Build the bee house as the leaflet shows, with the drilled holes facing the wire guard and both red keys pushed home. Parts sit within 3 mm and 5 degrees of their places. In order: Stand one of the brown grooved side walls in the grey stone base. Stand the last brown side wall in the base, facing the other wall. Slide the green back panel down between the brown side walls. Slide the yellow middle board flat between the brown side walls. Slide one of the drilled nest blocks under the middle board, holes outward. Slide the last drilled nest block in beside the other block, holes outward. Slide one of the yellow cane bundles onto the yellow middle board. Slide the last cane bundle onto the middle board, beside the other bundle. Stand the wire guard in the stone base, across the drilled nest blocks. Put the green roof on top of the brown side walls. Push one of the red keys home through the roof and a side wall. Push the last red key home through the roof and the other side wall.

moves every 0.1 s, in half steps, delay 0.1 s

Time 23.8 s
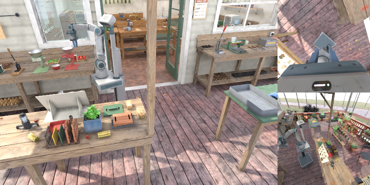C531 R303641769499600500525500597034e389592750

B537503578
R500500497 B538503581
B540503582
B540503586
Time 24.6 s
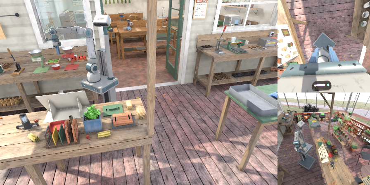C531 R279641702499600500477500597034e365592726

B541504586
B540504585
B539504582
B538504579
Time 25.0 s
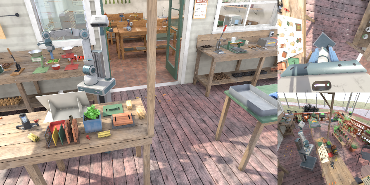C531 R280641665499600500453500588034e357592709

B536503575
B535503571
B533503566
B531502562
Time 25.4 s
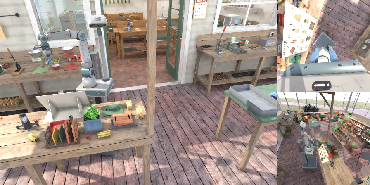C531 R290641633499600500434500576034e354592693

R500500500 B528502555
B525502549
B522502545
B520501538
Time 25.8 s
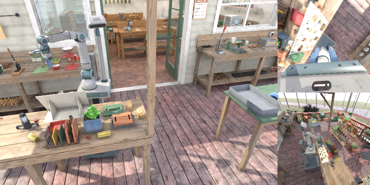C531 R301641610499600500423500563034e355592680

B517501532
R499500501 B514501526
B510501521
B507501515
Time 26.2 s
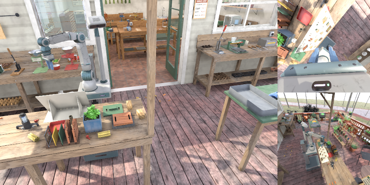C531 R309641598499600499417500556034e356592672

R499500501 B503501509
hold
hold
hold
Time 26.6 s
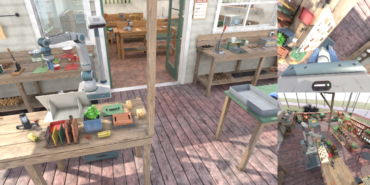C531 R310641596499600499416500554034e357592670

hold
R509506486499496501500 B500500500
R521514469499492501500
R538528442497484503500
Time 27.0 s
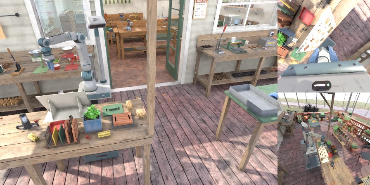C531 R311642595499600499415500553034e357592670

R550540419496478501500
R559550408499474501500
R562554405501472499500
R562556403504472499500
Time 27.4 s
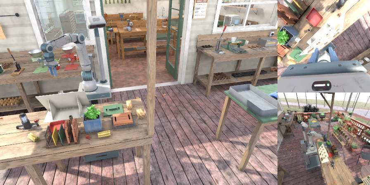C531 R322650579498600498408499539034e358591662

R560558404504474499500
R562558405506474500500
R563558407506474500500
R563558407506476500500
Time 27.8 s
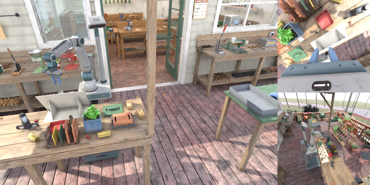C531 R335662560499600501402499521034e362592643

R565558405504476499500
R565558405503478500500
R565558405501478501500
R566558407501480501500
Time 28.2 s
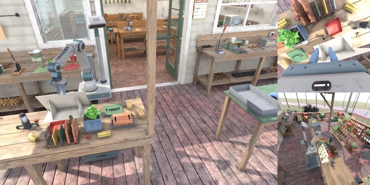C531 R348674541498600505400498505034e368598624

R566558407499480501500
R566556407499482501500
R568556406496482501500
R566558407493482501500e532562426
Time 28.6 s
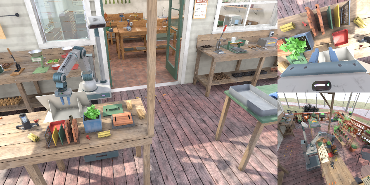C531 R362685522496600505400497491034e374608606

R563560410493484501500
R551560426493488501500
R535558444494492500500
R518544469494494500500
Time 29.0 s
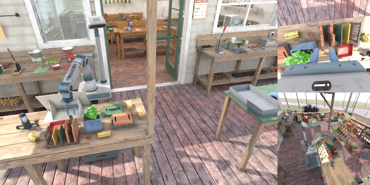C531 R375698505495600500402496481034e380621592

R506528489
R500514500
hold
R499500499
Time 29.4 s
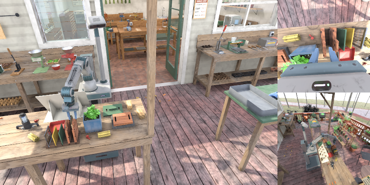C531 R376704503496600499402495479034e381625588

hold
hold
R499508501
R499520501
R497538500
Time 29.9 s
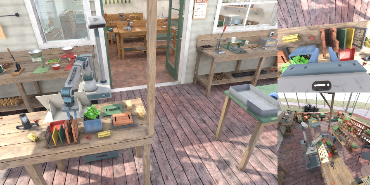C531 R376704502496600498402495479034e381625588

R497550500
R496556501501500499500
R496556501
R496556501
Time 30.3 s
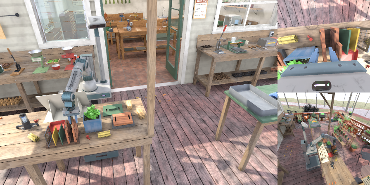C531 R375714502496600499402496479034e381627586

R499554501499500499500
R499544501
R499528501
R499514499
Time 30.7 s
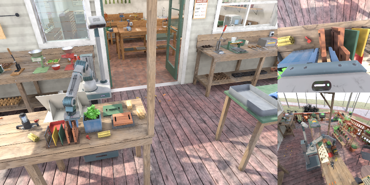C531 R375724503497600499402496479034e381631584

hold
R500500500
hold
R500498500500500500466
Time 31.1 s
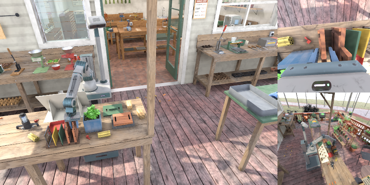C531 R375726502497600499402497479034e381631583

R500500500
hold
hold
R499492501
R499478501
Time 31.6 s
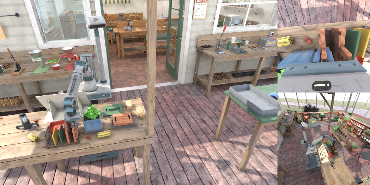C531 R375725502497600499402497479016e381631583

R499460499
R500446500
R500452500
R500474500
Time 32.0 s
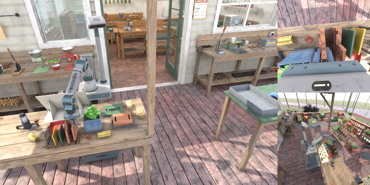C531 R375719502497600499402497479016e381629585

hold
hold
hold
R512488492497500500500
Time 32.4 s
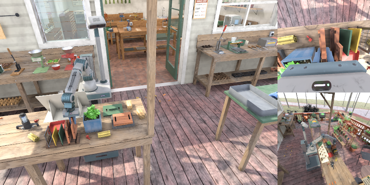C531 R375716502497600499402497479016e380628586

R526478478494502500500
R555466462489502497500
R581462448485500495500
R606462449485500495500
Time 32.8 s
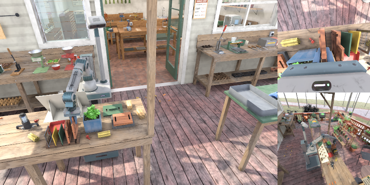C531 R380712498497600495402496480016e382629585

R620468461486500494500
R628474484487500493500
R627480506490500493500e556500518
R625486530494500494500
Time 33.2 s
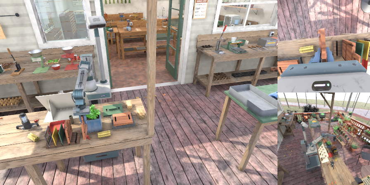C531 R403705491501599485402499481016e390632585

R620490551500500494500
R610494572504500496500
R597496587506498497500
R585502601508498500500
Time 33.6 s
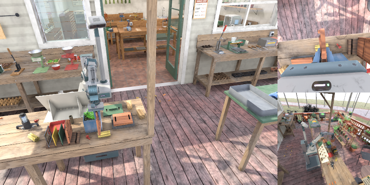C531 R428703501505599484402502481016e401629593

R572504611511500500500
R558508619513500502500
R545510623513500502500
R534518625511498503500
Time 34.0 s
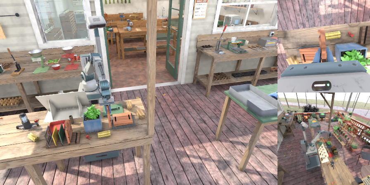C531 R443704523505599491402503480016e407620605

R524524618510498504500
R513534595510498504500
R505536567
R499532534504500502500
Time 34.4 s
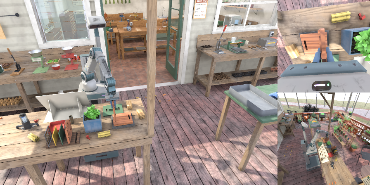C531 R448709547502600498402501479016e408613617

R498520513
hold
R501504499
R500500500
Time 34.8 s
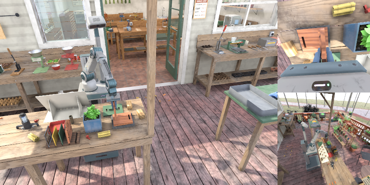C531 R447714551501600500402501479016e408613617

hold
hold
R499502501
R499508501
R499510501
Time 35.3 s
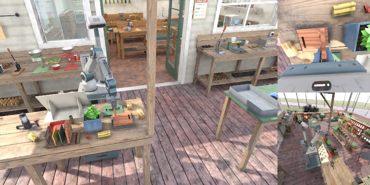C531 R447715551501600500402501479016e409613617

R499512501
R499512501
R499512501
R499510501
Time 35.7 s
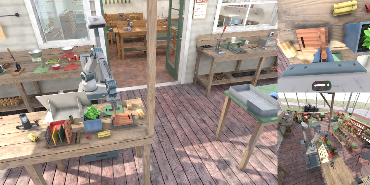C531 R447717552501600500402501479016e409614617

R499510501
R499512501
R500512500
R500510500e510506499
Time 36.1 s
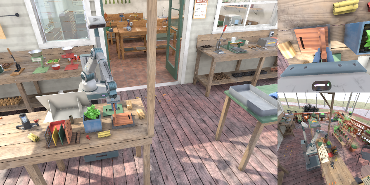C531 R447720552501600500402501479016e410614616

R499510499
R500510500
R500508500
hold
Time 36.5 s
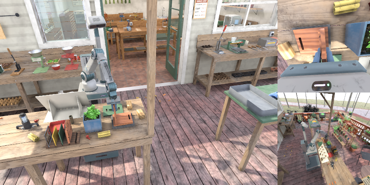C531 R447722552501600500402501479016e411615616

hold
R500500500
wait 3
R500500500500500500516
hold
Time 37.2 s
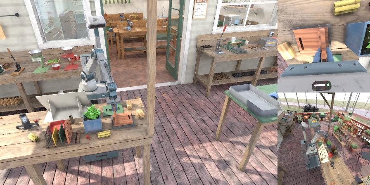C531 R447722552501600500402501479018e411616616

hold
hold
hold
hold
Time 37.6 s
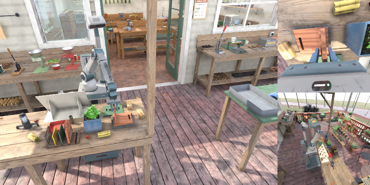C531 R447722552501600500402501479032e411616616

hold
hold
hold
hold
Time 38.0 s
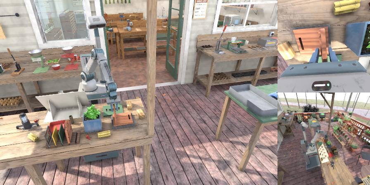C531 R447722552501600500402501479032e411616616

hold
hold
hold
hold
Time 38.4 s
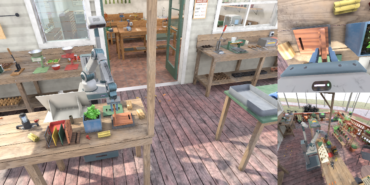C531 R447722552501600500402501479032e411616616

hold
hold
R499490501
R499478501
R499458501
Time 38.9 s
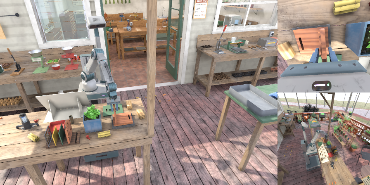C531 R447722552501600500402501479032e411615616

R500444500
R499432499
R496428496
R483428485
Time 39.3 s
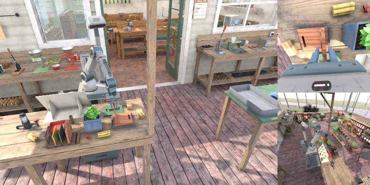C531 R447711552501600500402501479032e408612619

R467434474501500501500
R442446453
R421458437503500503500
R407470428501500504500
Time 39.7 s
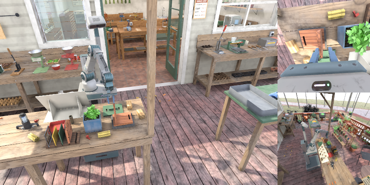C531 R441698547501600500402501479032e403609619

R401478428
R399484431500500503500
R394488432
R393494434501500501500
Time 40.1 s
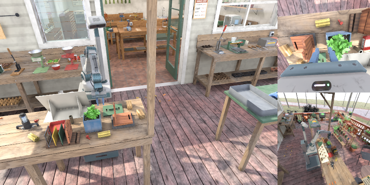C531 R422692532499600501402499479032e397610611

R393496436501500501503
R393500439e473524454
R390504442500500503500e470526457
R390508445
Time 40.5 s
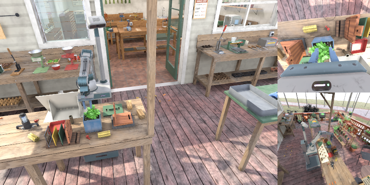C531 R400691518498600502402498479035e390615602

R388512446499500501500
R388518449496500501500
R394526455
R413536464
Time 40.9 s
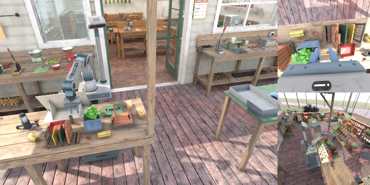C531 R378694506497600501402497479035e382621592

R437544474499500501500
R468538486
R487526495
R497512500
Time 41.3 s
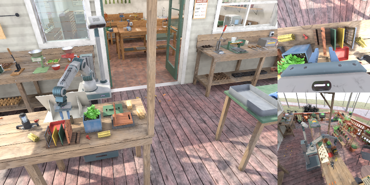C531 R364702500497600500402497479035e376626586

R500506500
hold
hold
R500508500
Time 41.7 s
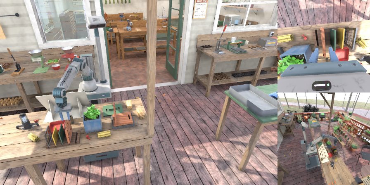C531 R364703500496600499402496479035e376627586

R499520501
R499538501
R497550500
R497556500
